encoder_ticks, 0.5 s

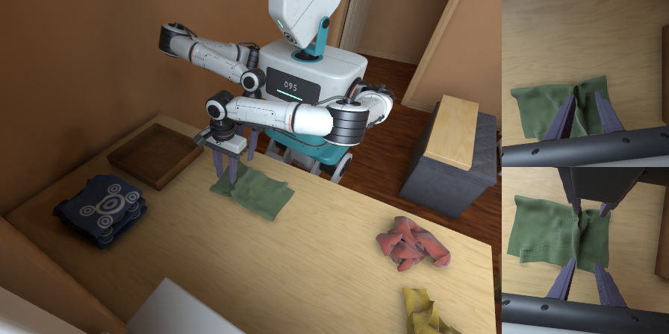R joints 115 24 -98 131 -84 79 -82, 322 -50 81, 22 3 -97, 15 -99 0, 40. L joints 109 7 -101 87 -72 83 -94, 436 -26 80, 2 0 -100, 15 -99 0, 40. Torso joints 208. Base. Camera 815 402 690, -54 -46 -71, -65 76 0
3354,2320,936,3541,1092,2947,1111,40,3288,2128,897,3039,1231,2988,977,40,208,0,0,2048

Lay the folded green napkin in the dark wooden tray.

3364,2442,927,3571,1112,2953,999,40,3278,2035,913,2913,1252,3015,968,40,207,0,0,2048
